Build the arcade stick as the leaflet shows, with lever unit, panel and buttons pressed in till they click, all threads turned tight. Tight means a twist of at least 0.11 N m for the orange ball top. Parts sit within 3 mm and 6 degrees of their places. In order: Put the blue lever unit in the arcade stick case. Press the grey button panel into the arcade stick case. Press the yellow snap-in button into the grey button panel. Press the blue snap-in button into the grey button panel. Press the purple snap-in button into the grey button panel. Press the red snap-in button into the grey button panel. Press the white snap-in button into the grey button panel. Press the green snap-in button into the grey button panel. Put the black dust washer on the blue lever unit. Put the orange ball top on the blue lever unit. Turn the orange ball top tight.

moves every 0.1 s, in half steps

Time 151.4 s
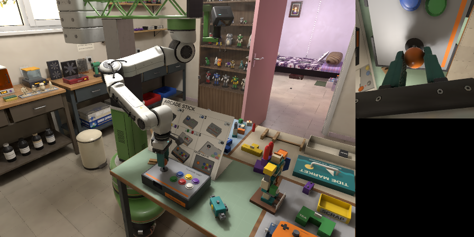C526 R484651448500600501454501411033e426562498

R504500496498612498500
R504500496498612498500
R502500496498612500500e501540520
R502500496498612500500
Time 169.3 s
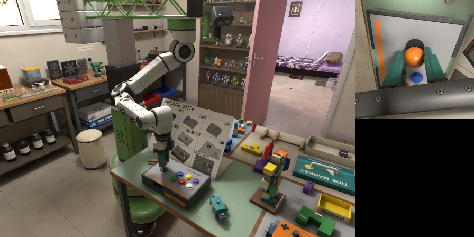C526 R484652448500600500545500589034e433594513

R498500498500588500500
R498500498500546500500
hold
R498500500
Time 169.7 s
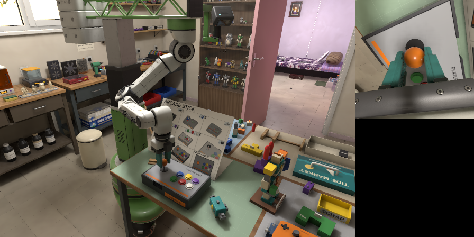C526 R484652448500600500577500564034e436599515

hold
R498500500500498500510
R498500500500498502509
hold
hold
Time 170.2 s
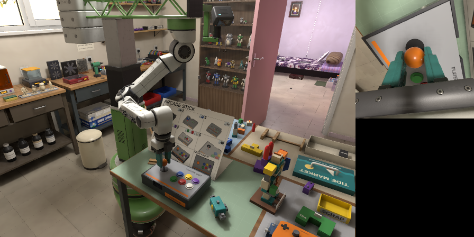C526 R484652448500600500577500564036e436599515

hold
hold
R502500500500492500500
R502500500500454500500
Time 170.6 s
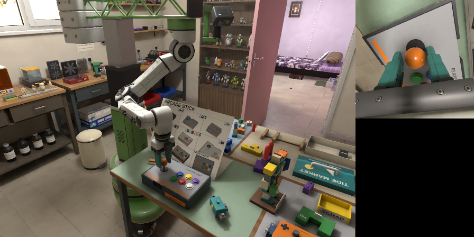C526 R484652448499600500573500569043e436598515

R500500500500414500500e479466487
R498500500500392500500
R500500500500388500500
R500498500500388500500
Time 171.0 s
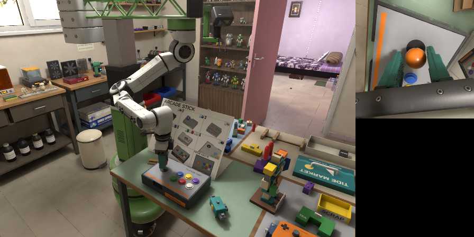C526 R484652448499600499505501600043e431590511

R500498500500390500500
R500498500500390498500e485458483
R500500502502388500500
R500500500500388500500
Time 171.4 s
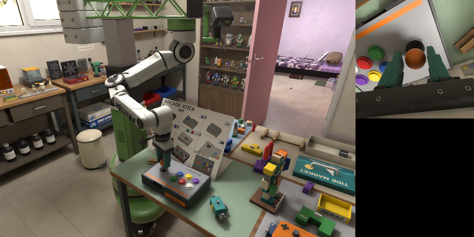C526 R484652448500600500432500573043e428580507

R500498500500388500500e493460482
R500498500500388500500
R500500500500388500500
R500500500500388500500
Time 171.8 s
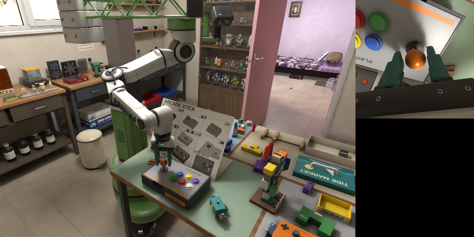C526 R484652448500600500400500501043e426571503

R500500502500388500500e497468484
R500500502502388500500
R500500500502390500500
R498498498500390500500e501472486
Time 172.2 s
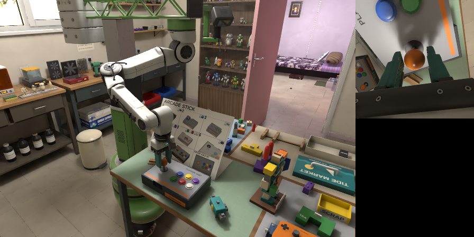C526 R484652448500600500430500429043e426564498

R500498500500388498500
R500500502500388498500
R500500500500388500500
R500500500500388500500e505478486
